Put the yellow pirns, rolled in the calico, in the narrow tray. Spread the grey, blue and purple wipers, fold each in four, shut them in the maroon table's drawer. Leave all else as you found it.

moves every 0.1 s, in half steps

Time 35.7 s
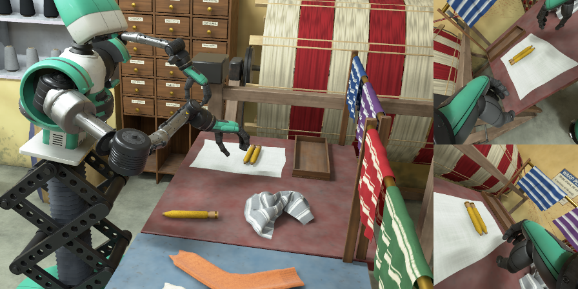C523 R519658608532595505586469541040t515520624i521574625m504575625r487575622l472577609e449623519 L485640684492600501402492518036t515479624i521428625m504428625r487427622l472425610e398589741

R468500415494464510500e441462411
R468500415494464510500e437458420
R466500416494466510500e437456429
R468498415494466510500
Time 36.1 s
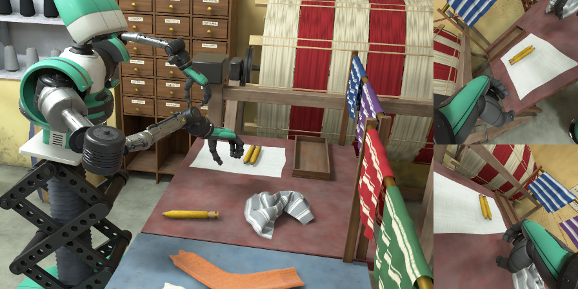C523 R512658591525597507575476562040t515520624i521574625m504575625r487575622l472577609e437614503 L485640684492600501402492518036t515479624i521428625m504428625r487427622l472425610e398589741

R468500415494464510500
R470500414494464510500
R470498414493466508500
R468498415494466510500
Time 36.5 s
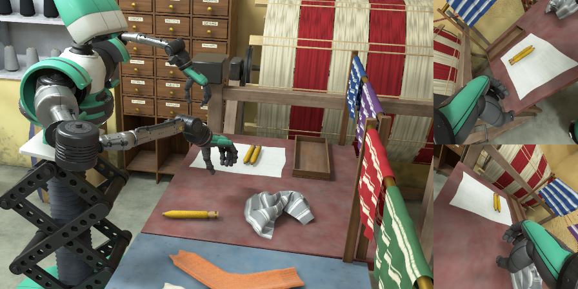C523 R505658574518598508559483579040t515520624i521574625m504575625r487575622l472577609e424608493 L485640684492600501402492518036t515479624i521428625m504428625r487427622l472425610e398589741

R469498417494464510500
R469500417494464510500
R469500417494464510500
R468500415494464510500
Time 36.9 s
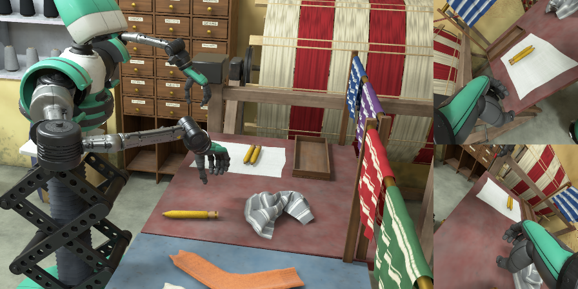C523 R498658558510599507538490592040t515520624i521574625m504575625r487575622l472577609e416606489 L485640684492600501402492518036t515479624i521428625m504428625r487427622l472425610e398589741

R468500415496464509500
R467500418494464510500
R467510422493466508500
R470526432493468508500
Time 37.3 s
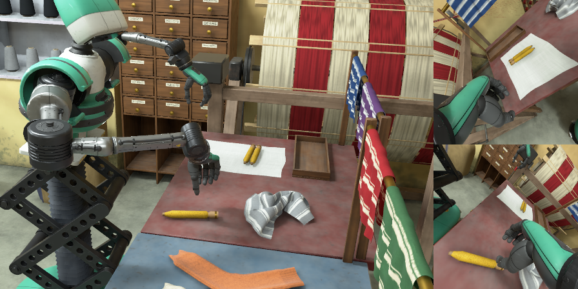C523 R491659542503600505515495599040t515520624i521574625m504575625r487575622l472577609e412606488 L485640684492600501402492518036t515479624i521428625m504428625r487427622l472425610e398589741

R475542450492472506500e503500501
R482550471494480506500
R489550488495488503500
R492548498496492502500
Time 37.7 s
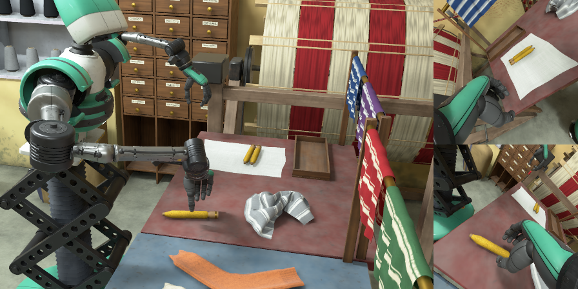C523 R488669536500600501503499600040t515520624i521574625m504575625r487575622l472577609e412606488 L485640684492600501402492518036t515479624i521428625m504428625r487427622l472425610e398589741

R496542500496494500500
R496536500498494501500
R496526500498496501500
R496516502
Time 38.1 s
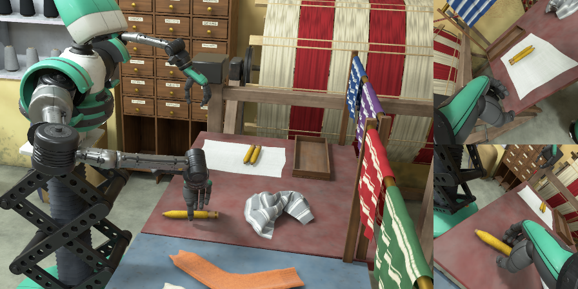C523 R487675536499600500499500600040t515520624i521574625m504575625r487575622l472577609e414609489 L485640684492600501402492518036t515479624i521428625m504428625r487427622l472425610e398589741

R498508501499498498500
hold
R500500500
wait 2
Rt500505500i500495500m500495500r500495500l500496500
hold
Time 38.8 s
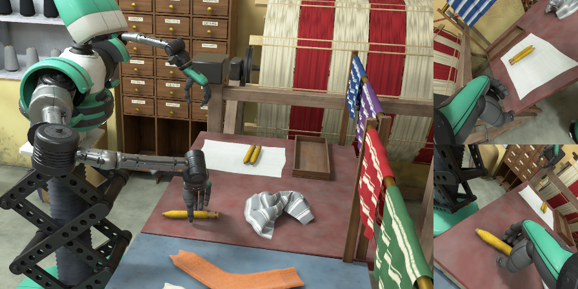C523 R487676536500600500498500600038t515520624i521573625m504574625r487574622l472576609e414609489 L485640684492600501402492518036t515479624i521428625m504428625r487427622l472425610e398589741

Ri500495500m500495500r500495500l500496500
Rt500503500i500495500m500495500r500494500l500495500
Rt500503500i500495500m500495500r500495500l501495500
Ri500495500m500495500r500494500l501495500
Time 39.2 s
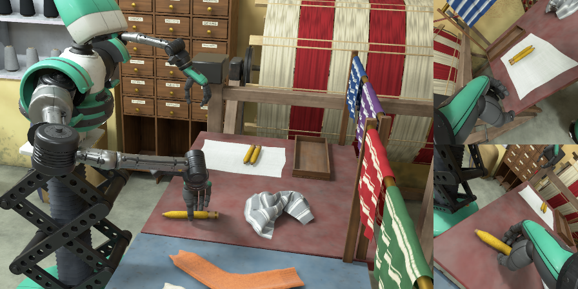C523 R487676536500600500498500600026t515525624i521566626m504567625r487567622l472570610e414609489 L485640684492600501402492518036t515479624i521428625m504428625r487427622l472425610e398589741

Rt500503500i500494500m500495500r500494500l500495500
Rt500503500i500494500m500495500r500494500l500495500
Rt500503500i500494500m500495500r500494500l500494500
Rt500499500i500499500m500495500r500497500l500494500
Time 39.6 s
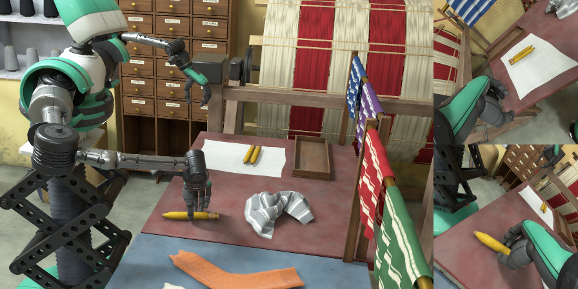C523 R487676536500600500498500600020t515526624i521561626m504562626r487561622l472564610e414609489 L485640684492600501402492518036t515479624i521428625m504428625r487427622l472425610e398589741

Rt500504499i500497499m500499499l500493500
Rt501512497i500494498m500499499r501498499
Rt501519495i500491497m500498498r501497499
Rt501519495i500491497
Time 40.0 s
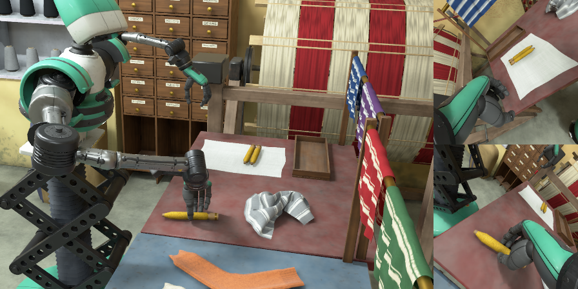C523 R487676536500600500498500600018t516527624i521560626m504561625r488559622l472557610e414609489 L485640684492600501402492518036t515479624i521428625m504428625r487427622l472425610e398589741

Ri499489496m500495498l500499500
R500500500
hold
hold
